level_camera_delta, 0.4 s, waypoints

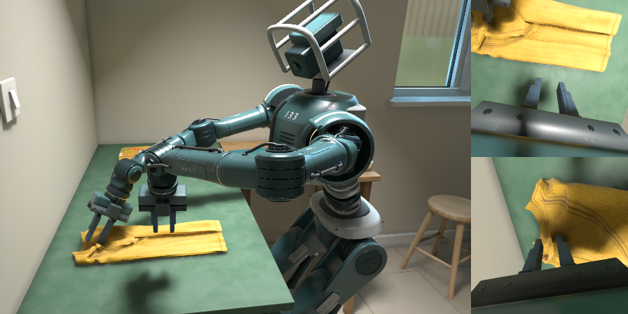R -377 585 967, -41 84 -35, 76 52 38, 26. L -166 493 877, -6 96 27, 99 2 13, 30. Base. Camera 616, 1 33 95, 100 -3 0

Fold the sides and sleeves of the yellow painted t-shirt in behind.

R504471511505492500504 L500500500 B500500500
